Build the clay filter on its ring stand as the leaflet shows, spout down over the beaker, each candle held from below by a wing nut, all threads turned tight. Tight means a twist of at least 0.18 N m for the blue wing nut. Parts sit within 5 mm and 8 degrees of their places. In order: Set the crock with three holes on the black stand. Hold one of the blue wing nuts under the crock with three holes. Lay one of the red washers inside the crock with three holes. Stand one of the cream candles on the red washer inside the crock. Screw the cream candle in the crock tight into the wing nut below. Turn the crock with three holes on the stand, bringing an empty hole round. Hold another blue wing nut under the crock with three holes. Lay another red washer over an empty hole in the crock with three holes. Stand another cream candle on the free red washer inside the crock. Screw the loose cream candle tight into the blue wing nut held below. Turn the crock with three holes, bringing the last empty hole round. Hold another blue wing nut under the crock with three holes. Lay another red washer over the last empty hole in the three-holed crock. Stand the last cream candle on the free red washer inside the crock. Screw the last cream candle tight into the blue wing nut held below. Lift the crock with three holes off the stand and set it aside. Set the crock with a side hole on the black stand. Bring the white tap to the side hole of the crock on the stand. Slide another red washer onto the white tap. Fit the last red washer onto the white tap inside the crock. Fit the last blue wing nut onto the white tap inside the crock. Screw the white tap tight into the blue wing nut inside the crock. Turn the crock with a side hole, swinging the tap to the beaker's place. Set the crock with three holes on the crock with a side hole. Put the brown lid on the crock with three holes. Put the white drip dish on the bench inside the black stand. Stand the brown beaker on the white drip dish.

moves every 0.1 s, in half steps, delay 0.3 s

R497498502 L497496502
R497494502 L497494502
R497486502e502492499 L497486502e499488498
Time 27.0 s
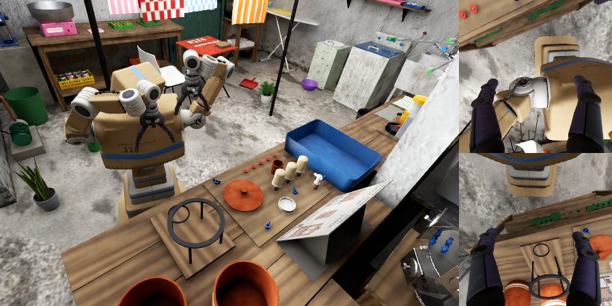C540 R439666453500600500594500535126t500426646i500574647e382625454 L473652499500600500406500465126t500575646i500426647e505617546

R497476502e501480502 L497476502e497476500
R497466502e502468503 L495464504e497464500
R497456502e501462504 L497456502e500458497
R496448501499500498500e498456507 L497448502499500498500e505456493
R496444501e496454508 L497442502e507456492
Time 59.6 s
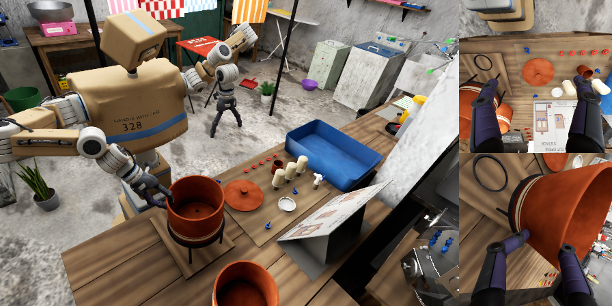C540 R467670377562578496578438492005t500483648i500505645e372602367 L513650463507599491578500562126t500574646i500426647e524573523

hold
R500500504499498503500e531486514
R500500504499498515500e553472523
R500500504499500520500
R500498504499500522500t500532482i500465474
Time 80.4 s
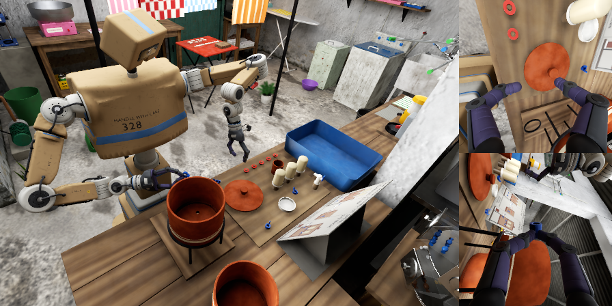C540 R471676416598482508481402503000t500494645i500508646e358674381 L537690467519596479566471431046t500534634i500471630e543606527

R503488508587492504500e509512512 L585522573509472512500t500501497e495526544
R504488505589494503500e508516516 L587524574509472512500t500499494e495524534
R504488505589496503500e509518518 L585522573508474510500t500496495i500497501
R503486508588496501500 L583522574507474508500t500500499i500502499
R503488508585496500500 L585522573507476508500t500498500i500499500
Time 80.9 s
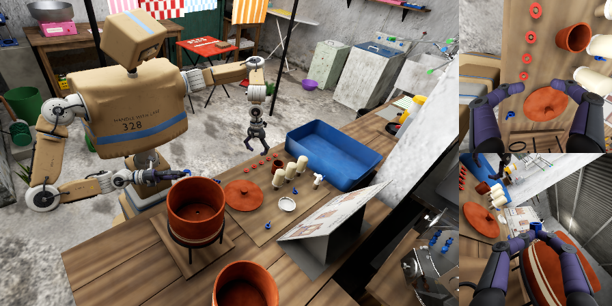C540 R472674417599483501488425435000t500494645i500508646e359678385 L558696485512599490583485446042t500532633i500474630e543614542

R504488505577496499500 L587526572505476509500t500499500
R503490503561498499500 L583530567505478507500
R499492503533500498500 L565538555506482504500
L543536535505488502500
Rt500524485i500462473 L520520514502494499500
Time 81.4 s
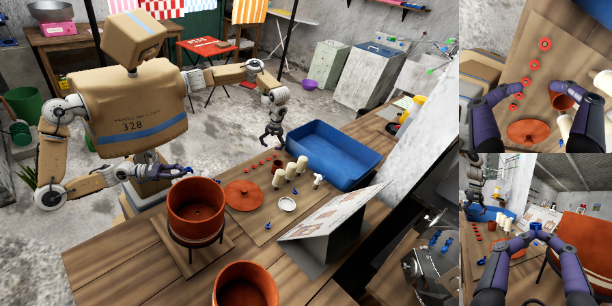C540 R474671418599487494492488401000t500494645i500508646e361683390 L581704504502600497594497466040t500529630i500473630e543617541

L505504502
hold
R498498501
hold
R498498501
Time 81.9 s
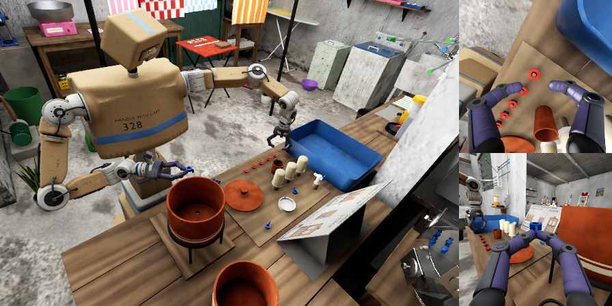C540 R474671418599487492492497400000t500494645i500507646e361684391 L589710511500600499596500473040t500529630i500472630e545620536

L495496498
R498496501 L492496496
hold
hold
hold
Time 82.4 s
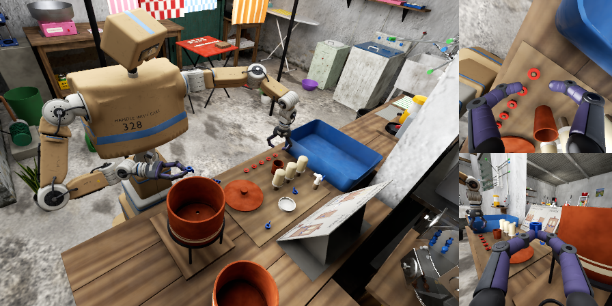C540 R474671418599487492492497400000t500494645i500507646e361684391 L589710511500600500596500473040t500529630i500472630e545620536

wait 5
L496518501
L494538502500498500500e503530490
Re504494492 L494546502e503534486
L496540501500498500500e504530488
L497528499e502524489
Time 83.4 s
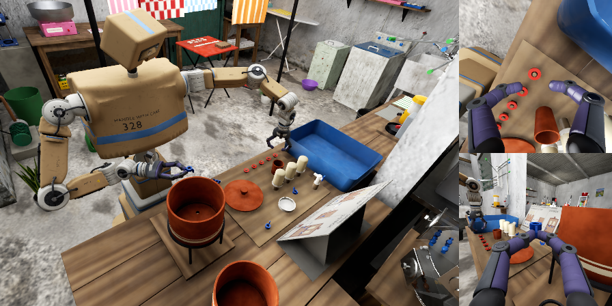C540 R475671418599487492492497400000t500494645i500507646e361683391 L588715510500600500596500473040t500529630i500472630e545622536

L497518499e501516491
L496508501e500510496
hold
hold
Lt500494500i500505500
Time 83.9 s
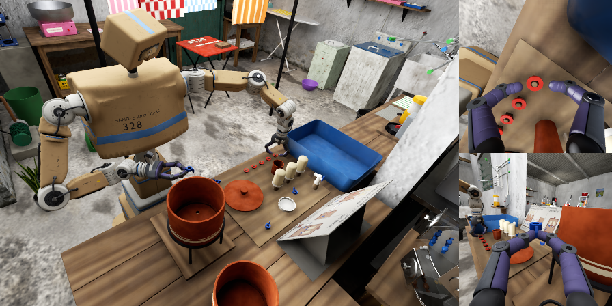C540 R475671418599487493492497400000t500494645i500507646e362683390 L588723510500600500597500474040t500529630i500472630e545628534

hold
hold
Li500505500
Lt500498500i500505500
Lt500498500
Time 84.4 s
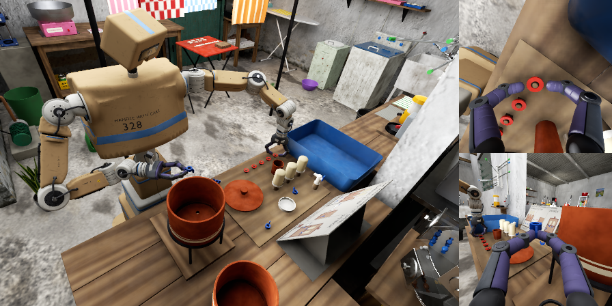C540 R475671418599487492492497400000t500494645i500507646e362683390 L588723510500600500597500474030t500523630i500477630e545628534

Lt500497500i500505500
Lt500497500i500505501
Lt500496500
Lt500501500i500501500
Lt500499498i500504497
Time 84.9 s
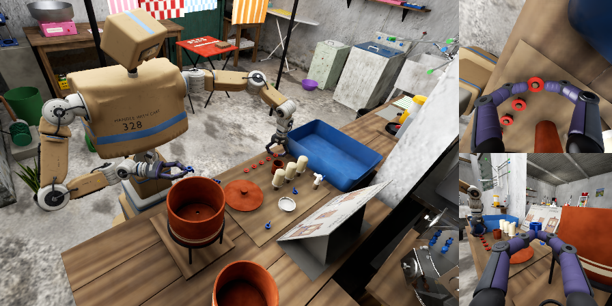C540 R475671418599487492492497400000t500494645i500507646e362683390 L588723510500600500597500474021t500520630i500482631e545628534

Lt500498498i500505497
hold
Lt500496499i500506498
hold
hold
L498494501
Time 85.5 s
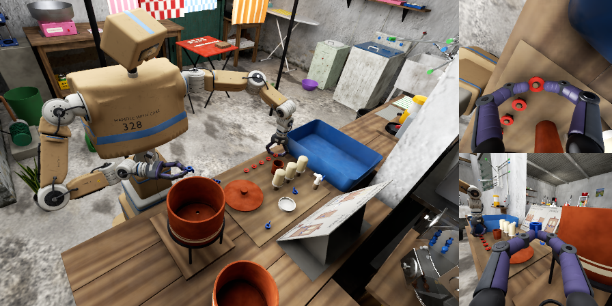C540 R475671418599487492492497400000t500494645i500507646e362683390 L588722510500600500597500474021t500520630i500483631e545628534

L498490501
L496486500
L496486500
L496486501
L496482500500502500500
L490458491498508501500
L483432478496518500500
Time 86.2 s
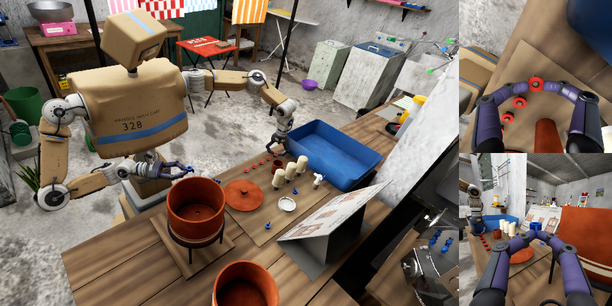C540 R475671418599487492492497400000t500494645i500507646e362683390 L588720511500600500597500474020t500520630i500483631e545627535

R496498500 L468422454491534499500
L452424433487548499500
L445430422486556497500
L444432418483560495500
L443434416485564495500
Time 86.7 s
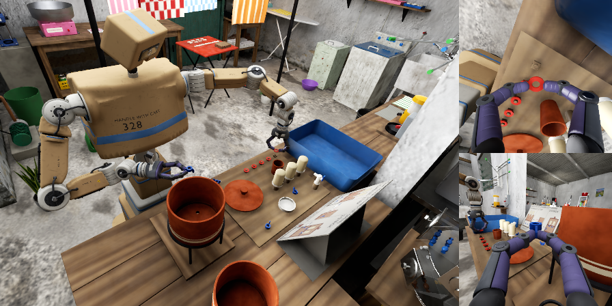C540 R474671418599487492492497400000t500494645i500507646e362683390 L584707503500600495590497457020t500520630i500483631e544621540

L442434417487566494500e500464483
L443434416486568492500e500460477
Rt500524486i500462472 L443432415486570490500e500460470
L441434415489572487500e498456465
L444434418490570485500e495450457
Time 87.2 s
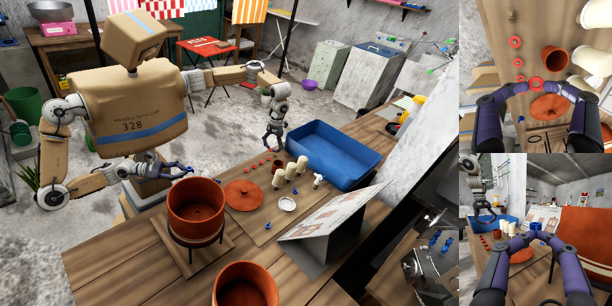C540 R475671418599487492492497400000t500494645i500507646e362683390 L570690482500598482553485417020t500520630i500483631e543613539

L444434418492570484500
L443432416494568483500
L443434415495568481500
L443434416497568480500
L443434416499566479500
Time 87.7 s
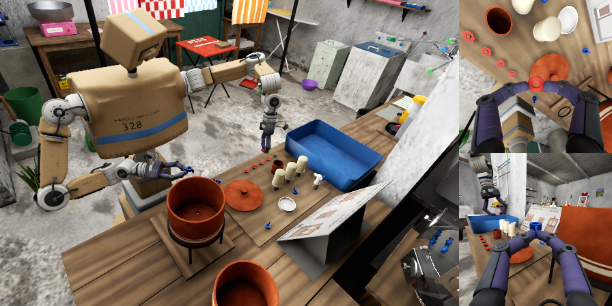C540 R474671418599487492492497400000t500494645i500507646e362683390 L556674460499597474491474404020t500520630i500483631e542601528

R496498501500498500500 L443432416499562479500
L442434417501558480500e449438421
L442432417502558478500e433432416
L444434418504554477500e426442415
L444434418505550479500e420456412
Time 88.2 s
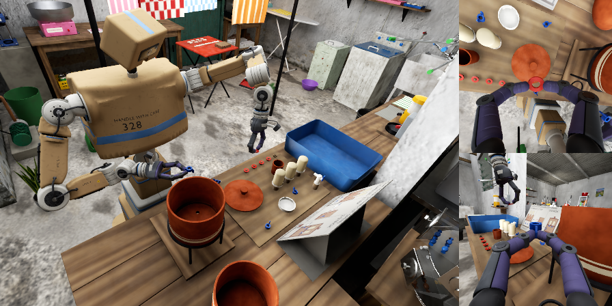C540 R474671418599487493493497400000t500494645i500507646e362683390 L542657438501596473434481427020t500520630i500483631e534587508

L449442427505540483500e421468418
L459452441503530486500
L477472468501518491500
L492488490
R501496504
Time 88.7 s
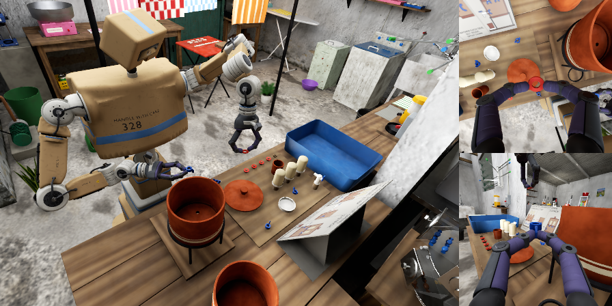C540 R474671418599487493493497400000t500494645i500507646e362683390 L528641417507597476408497462020t500520630i500483631e513575488

hold
hold
hold
L498498505
L500500506
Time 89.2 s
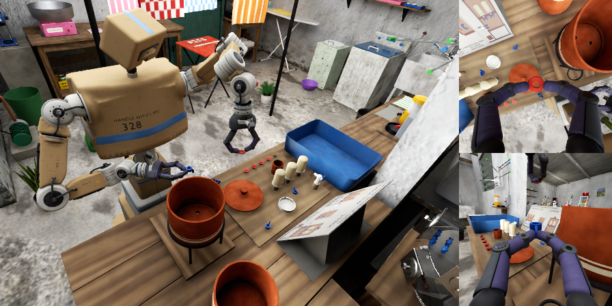C540 R474671418599487493493497400000t500494645i500507646e362683390 L526639414509597476406500467020t500520630i500483631e511575486

hold
hold
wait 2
B498500491
B493499474
B488499457
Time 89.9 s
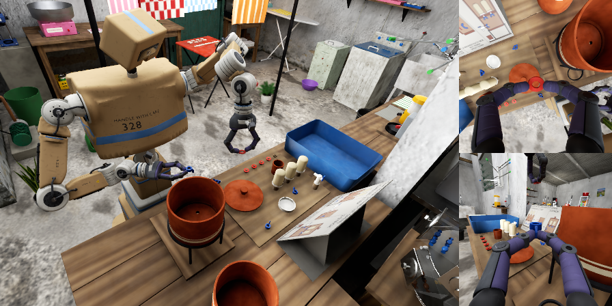C540 R474671418599487493493497400000t500494645i500507646e362683390 L527639414509597476406500467020t500520630i500483631e512575487

B486499448
B486500450
B489500461
B494500479
B498499484
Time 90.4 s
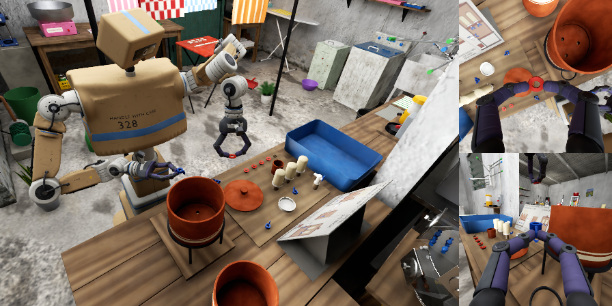C540 R462671415597487481480497402000t500494645i500507646e345683402 L514639405506597475402500479020t500520630i500483631e508575477

B498499473
B497499457
B496499449
B497499451
B497500462
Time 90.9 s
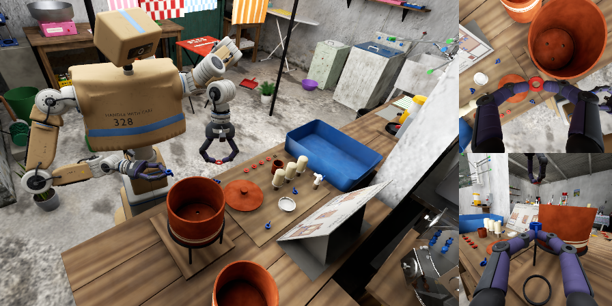C540 R453671411595487471470497405000t500494645i500507646e335683411 L504640396503597475401500489020t500520630i500483631e505575469

B499500481
hold
hold
hold
hold
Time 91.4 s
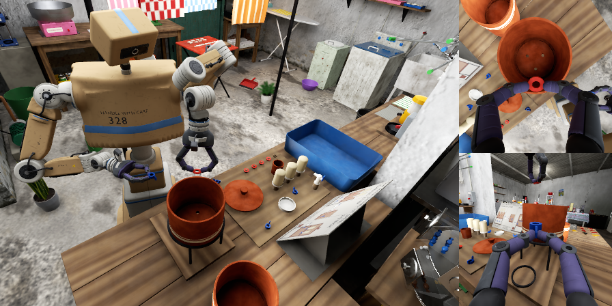C540 R442671408590487459459497409000t500494645i500507646e327683421 L490639386500597475400500502020t500520630i500483631e501575459

L498498504
R500506503e490530535 L500508503e496512495
R501522502e482566574 L500524503e498526494
R498534501e485582590 L500534503e498538494
R497532503e494574582 L500532503e497538497
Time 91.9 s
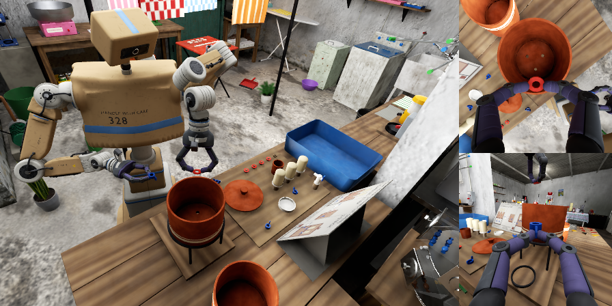C540 R442671408590487459459497409000t500494645i500507646e326685423 L490640386500597474400500502020t500520630i500483631e502576459

R498524501e503558574 L500522503e497528497
Re507532557
hold
hold
hold
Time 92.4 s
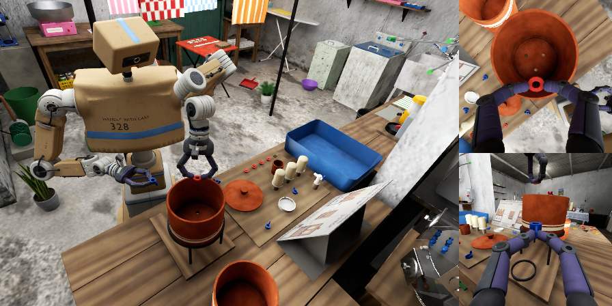C540 R442679408590487459458497409000t500494645i500507646e325702444 L490647386500597474400500502020t500520630i500483631e502583459

hold
L500528503506500500500
L500558503510500499500
L501578502516498500500
L501580502516498500500
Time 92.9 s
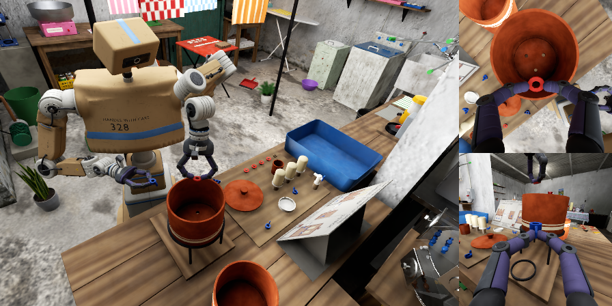C540 R442679408590487459459497409000t500494645i500507646e325702445 L490649387499597476400500502020t500520630i500483631e502583458

L501576504516498500500
L500564506513500500500
L500536503
L500512503
hold
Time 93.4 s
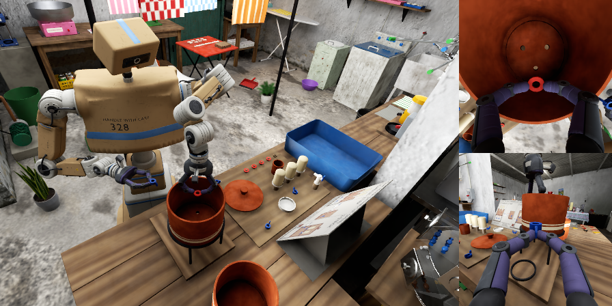C540 R442679408590487459459497409000t500494645i500507646e325702445 L490670387500599490400500501020t500520630i500483631e501593450

Lt500497498i500507496
hold
hold
hold
L498496501
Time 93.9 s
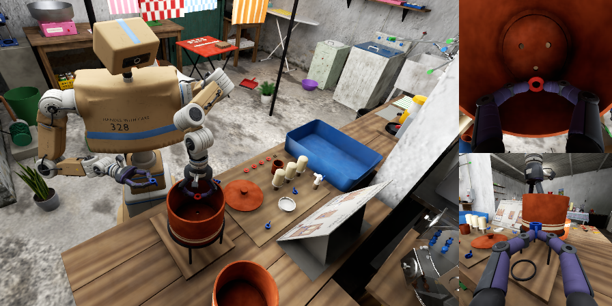C540 R442679408590487459459497409000t500494645i500507646e325702445 L490671387500599490400500501020t500520630i500483630e501594449

hold
hold
hold
hold
hold
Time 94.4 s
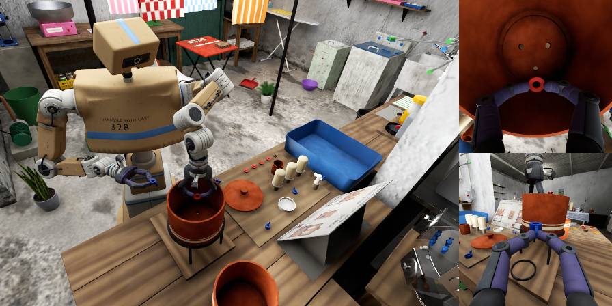C540 R442679408590487459459497409000t500494645i500507646e325702445 L490671387500599490400500501021t500520630i500483630e501594449

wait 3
L500526500506500500500
L500556494510498499500
R498498501 L502572493513498500500
L500570494513498500500
L499556498
L500540503503500500500
L501526504i500506498
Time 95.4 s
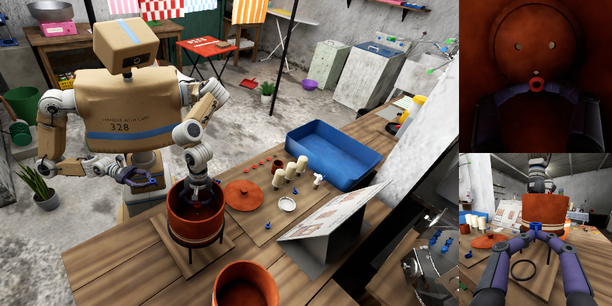C540 R442679408590487459459497409000t500494645i500507646e325702445 L491684385500600499400500499021t500520630i500483630e496603442

L500516503
L500508503
hold
hold
Lt500497498i500504498
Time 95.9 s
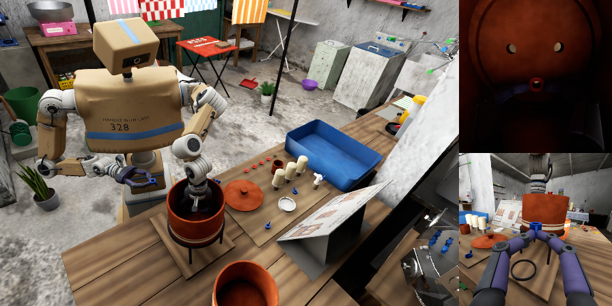C540 R442679408590487459459497409000t500494645i500507646e325702445 L491692385500600500400500499020t500520630i500483631e496607440

L500494503t500499499i500502499
L500492503t500501500i500499500
L500492503t500504500i500497500
L501492504t500505501i500495500
L501490504t500503500i500494500
L498490504
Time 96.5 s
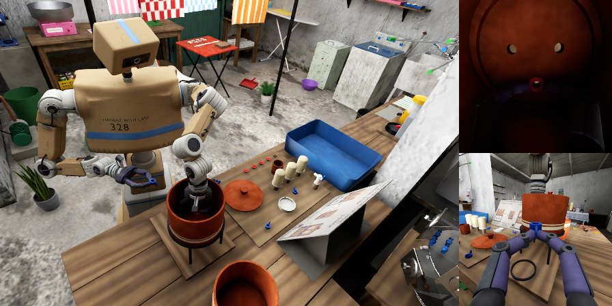C540 R442679408590487459459497409000t500494645i500507646e325702445 L491691385500600500400500499021t500521630i500483631e496607440

L498484504499500498500
L498458504496500498500t500499500
L498428504492500499500t500499500
L497406505484500500500
L498396507482500500500
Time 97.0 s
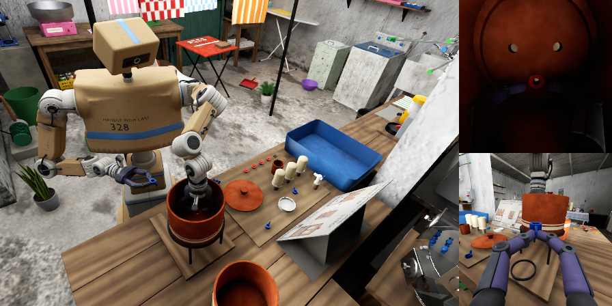C540 R442679408590487459459497409000t500494645i500507646e325702445 L491688385500600500400500499031t500525630i500477631e496604442

L498390507479500500500
L500390506479500500500
L500406506483500502500
Rt500523486i500461471 L500420503486500502500
L500454503
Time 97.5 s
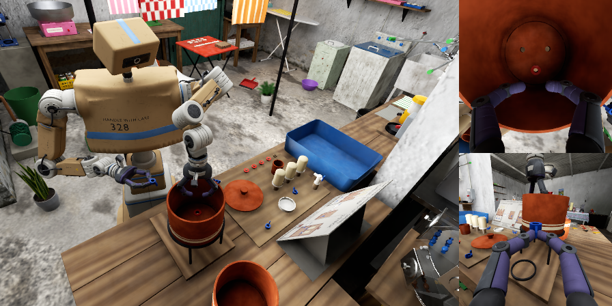C540 R442679408590487459459497409000t500494645i500507646e325702445 L490660385501598482400501499030t500524630i500477631e501588453

hold
hold
hold
hold
Lt500506506i500494506
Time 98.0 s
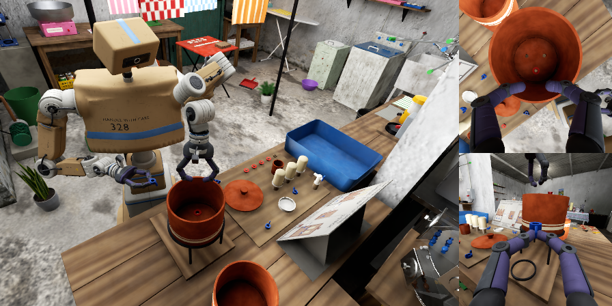C540 R442679408590487459459497409000t500493645i500507646e325702445 L490649385500597476400500499030t500524630i500477631e501584458

Lt500518513i500479514
Lt500536516i500461516
Lt500540510i500457509
Lt500529504
Lt500518499i500484499
hold
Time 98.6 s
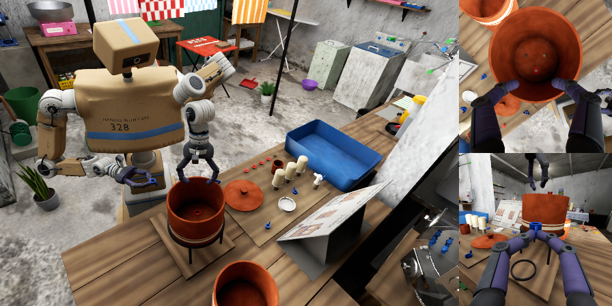C540 R442679408590487459459497409000t500493645i500507646e325702445 L490649385500597476400500499084t500549646i500449647e501584458

Lt500504499
B500501501
B498509510
B494523526
L506498508 B490535541
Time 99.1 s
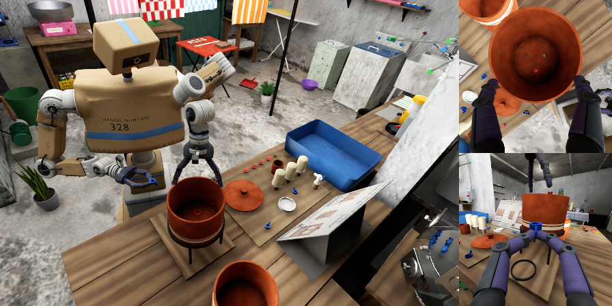C540 R442679408590487459459497409000t500493645i500507646e325702445 L490649385500597476400500499126t500575646i500426647e501584458

B488539547
B490535542
B494522527
B498513514
B502518519
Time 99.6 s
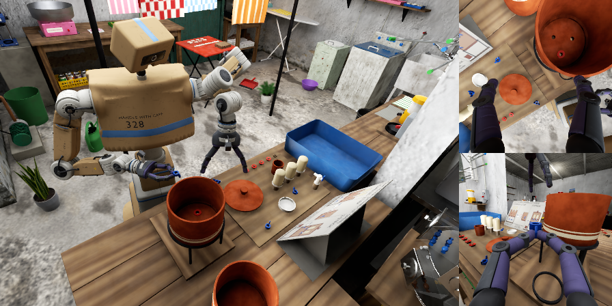C540 R467678424595487471471497404000t500493645i500507646e345702444 L518649408503597476401499486126t500575646i500426647e518584480

B504531533
B505542543
B506541542
B505531533
B503516517
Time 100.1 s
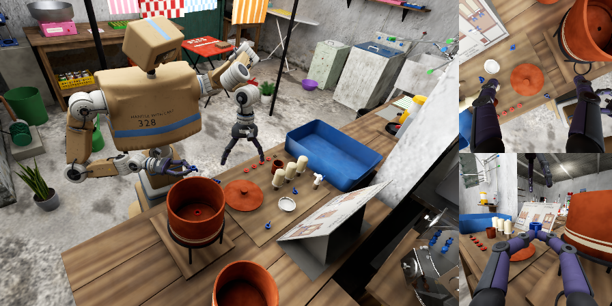C540 R486679432597487481481497402000t500493645i500507646e364702442 L538650421506597477403500476126t500575646i500426647e532584495

hold
hold
hold
hold
hold
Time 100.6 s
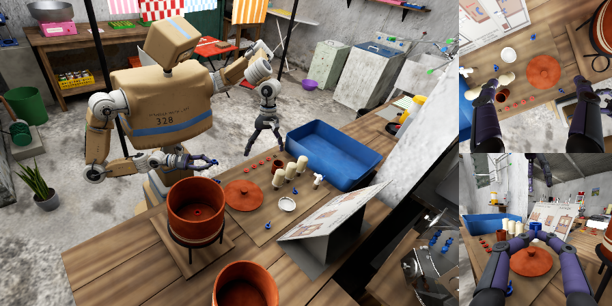C540 R497679439598487487486497401000t500493645i500507646e374701441 L550649431507597477404500471126t500575646i500426647e539583503

hold
hold
hold
hold
hold
